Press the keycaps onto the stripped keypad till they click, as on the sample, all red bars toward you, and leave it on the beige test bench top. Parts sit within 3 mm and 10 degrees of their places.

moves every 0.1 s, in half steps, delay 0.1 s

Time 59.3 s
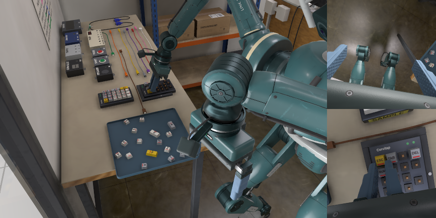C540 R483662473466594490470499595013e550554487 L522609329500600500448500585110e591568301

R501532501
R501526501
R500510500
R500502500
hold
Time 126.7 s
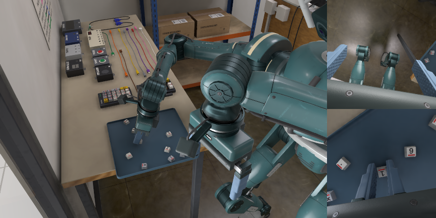C540 R471666404466594501502500600015e508615477 L522610329500600500448500585110e591568300

R500500500500500500495
hold
R500498500500500500495
R500486500
R501470504500504500500
R507460523500522500500
R514458546500546500500
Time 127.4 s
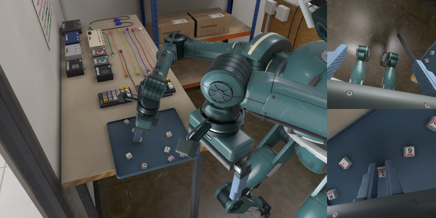C540 R472663405466594501503500600014e508614477 L522610329500600500448500585110e591568301

R524470575500576500500
R533484597501598499500
R538496605501608499500
R538500605501608499500
R540500604501608499500e531494547
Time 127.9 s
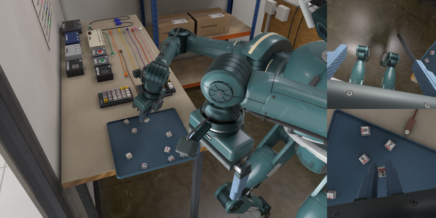C540 R478656425475594523569501573014e512613485 L522610329500600500448500585110e591568301

R541500603501610499500e540492550
R541500600501610499500
R541502597500608497500
R540500596500608500500
R540500596500610500500
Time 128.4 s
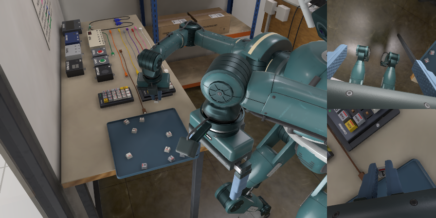C540 R489656453507594533598500480014e524612499 L522610329500600500448500585110e591568300

R537500593501610499500
R535500587501604499500e575494548
R528506567500580500500e562498536
R519514545500554500500e544500522
R507510520500526500500
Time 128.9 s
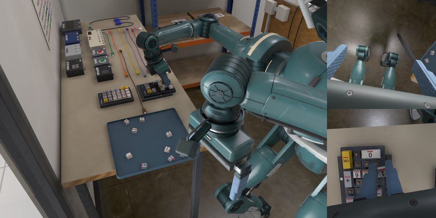C540 R499657476531594514541500409014e543610512 L522610329500600500448500585110e591569301

R503504506
hold
R500500500500500500500
R499502499500500500492
R499510499
R500520500500498500500
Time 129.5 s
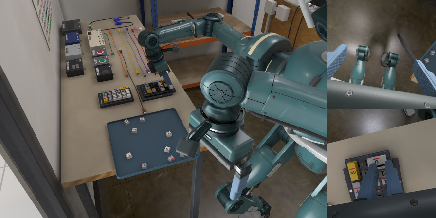C540 R500658479533594510530500405014e546610513 L522610329500600500448500585110e591568301

R503524500
R500524500
R500524500
R500532500
hold
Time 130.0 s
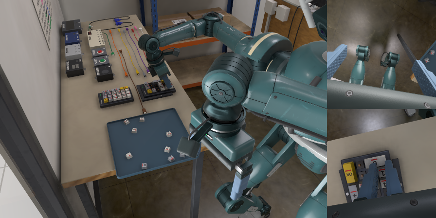C540 R500662479532594511531500405013e546609513 L522609329500600500448500585110e591568301

hold
R500516500
R500504500
R500502500
R500500500500500500500
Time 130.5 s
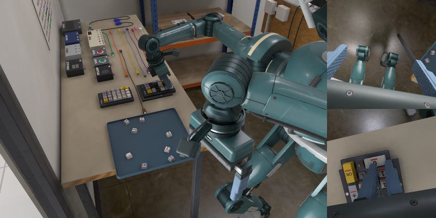C540 R500662479533594511531500405013e546610513 L522610329500600500447500585110e591569300

hold
hold
R500500500500500500510
R500500500500500500508
hold
hold
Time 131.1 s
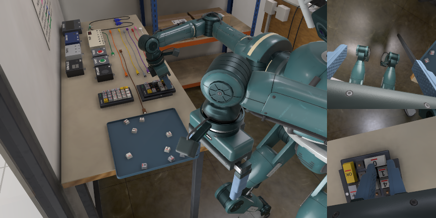C540 R500662479533594511531500405021e546609513 L522610329500600500448500585110e591568301

hold
R500498500
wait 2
R500494500
R500484500
R502480487500502500500
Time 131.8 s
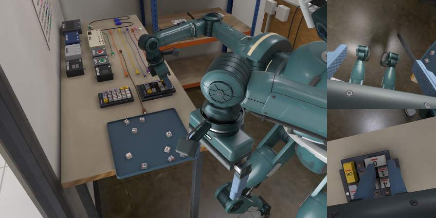C540 R500661479533594511531500405021e546609513 L522610329500600500448500585110e591568301

R505484463500506500500
R509490430500512500500
R514496402500518500500
R516498383500522500500
R516500381500522500500
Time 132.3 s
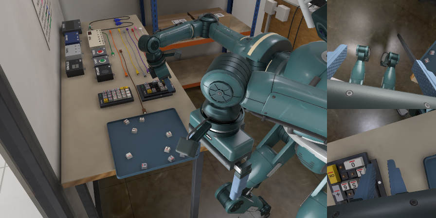C540 R502658465533594508523500403021e540610510 L522610329500600500448500585110e591568301

R518500379499522499500
R518500379499524499500
R515500379499524499500
R515500379500524500500e435502437 Le500500500
R516500381500524500500e437496430
